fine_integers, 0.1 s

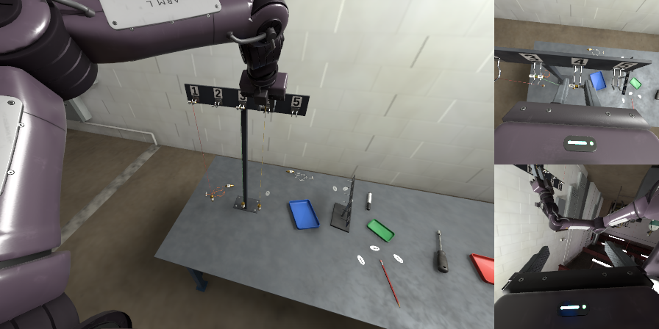R 253 -147 861, 44 90 -7, -86 40 -30, 110. L 655 106 643, 55 0 -84, 0 -100 0, 29. Base. Head 15 42. Camera 136 20 889, 71 20 -67, 26 -96 0
25336,-14709,86145,-10955,12703,6125,11000,65490,10554,64347,-30098,-32,-8974,2909,0,0,0,2673,7375

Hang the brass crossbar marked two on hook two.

25339,-14695,86147,-10965,12699,6112,11000,64350,11347,64357,-30100,-30,-8956,2008,-1,0,0,2673,7375
